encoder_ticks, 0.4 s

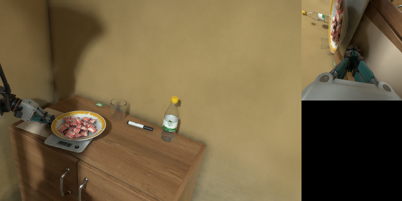R joints 0 80 152 -61 99 5, 686 -218 18, -16 -86 -48, 8 47 -88, 0. Torso joints 200. Camera -305 -297 659, 83 -32 -46, -30 -95 12
2049,2959,3773,1356,3174,2104,0,200

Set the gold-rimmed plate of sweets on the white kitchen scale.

2045,2961,3768,1360,3176,2105,0,200
